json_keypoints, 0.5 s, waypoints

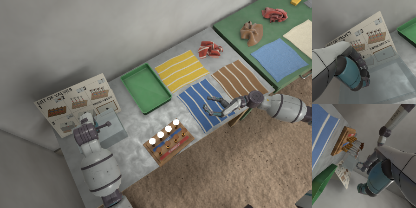R 798 -221 173, 88 47 -1, -47 88 0, 41, tips 21 27 153, 30 88 155, 6 89 154. L 1040 376 234, 0 -1 -100, -100 -1 0, 23, tips 21 -34 153, 30 -77 155, 6 -78 155. Base. Camera 526 261 1268, 37 -20 -91, -58 -81 -6
{"right": {"points": [692.4, -277.7, 174.1, 812.7, -248.3, 173.1, 784.0, -194.5, 173.4], "thumb": [21.2, 26.9, 153.0], "index": [30.2, 88.0, 155.0], "middle": [5.6, 88.7, 154.2]}, "left": {"points": [1039.9, 376.9, 353.5, 1018.4, 375.6, 233.5, 1061.6, 375.8, 233.5], "thumb": [21.3, -33.9, 153.0], "index": [30.4, -77.3, 155.0], "middle": [5.6, -77.8, 154.5]}, "base": [0.0, 0.0, 0.000]}

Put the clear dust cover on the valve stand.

{"right": {"points": [691.6, -277.9, 174.6, 812.0, -248.7, 173.7, 783.1, -194.5, 173.9], "thumb": [21.1, 27.0, 153.0]}, "left": {"points": [1003.8, 348.8, 427.1, 989.5, 347.9, 307.1, 1017.9, 348.6, 307.1], "thumb": [23.7, -57.8, 145.7], "index": [29.1, -60.0, 149.2], "middle": [6.1, -70.6, 151.5]}}
